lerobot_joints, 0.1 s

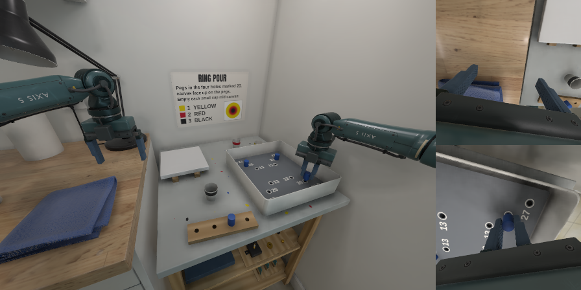R joints 107 61 -109 79 -81 87 -110, 505 -426 52, 0 0 -100, -80 -60 0, 21. L joints 114 35 -101 75 -72 98 -140, 534 214 174, 0 0 -100, 0 -100 0, 110. Torso joints 254. Base. Head -9 28. Camera 119 -14 411, 88 -14 -46, -16 -99 0
{"right_j1.pos": 106.9, "right_j2.pos": 61.0, "right_j3.pos": -109.3, "right_j4.pos": 79.1, "right_j5.pos": -81.5, "right_j6.pos": 87.2, "right_j7.pos": -110.4, "right_grip.pos": 19, "left_j1.pos": 114.1, "left_j2.pos": 34.7, "left_j3.pos": -101.1, "left_j4.pos": 75.2, "left_j5.pos": -71.7, "left_j6.pos": 97.9, "left_j7.pos": -140.2, "left_grip.pos": 100, "t1.pos": 254.4, "forward.pos": 0.0, "left.pos": 0.0, "turn_left.pos": 0.0, "pan.pos": -9.0, "tilt.pos": 27.5}

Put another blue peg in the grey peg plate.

{"right_j1.pos": 106.3, "right_j2.pos": 61.1, "right_j3.pos": -109.4, "right_j4.pos": 79.2, "right_j5.pos": -81.7, "right_j6.pos": 86.5, "right_j7.pos": -110.4, "right_grip.pos": 9, "left_j1.pos": 114.1, "left_j2.pos": 34.7, "left_j3.pos": -101.1, "left_j4.pos": 75.2, "left_j5.pos": -71.7, "left_j6.pos": 97.9, "left_j7.pos": -140.2, "left_grip.pos": 100, "t1.pos": 254.4, "forward.pos": 0.0, "left.pos": -0.2, "turn_left.pos": 0.0, "pan.pos": -9.0, "tilt.pos": 27.5}
